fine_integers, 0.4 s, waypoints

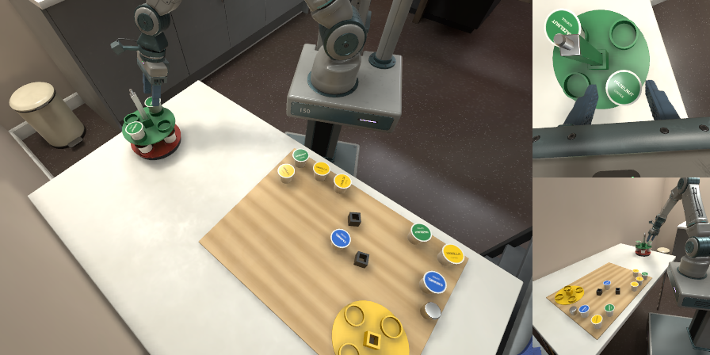R 291 -528 153, 28 -25 -93, -67 -75 0, 60. Base. Camera 862 5 743, -52 -16 -84, -26 97 -3
29113,-52767,15342,27661,-10556,5377,5984,0,0,0

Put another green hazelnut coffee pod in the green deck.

29223,-43788,17411,27563,-10497,5480,5984,-1,-2,0
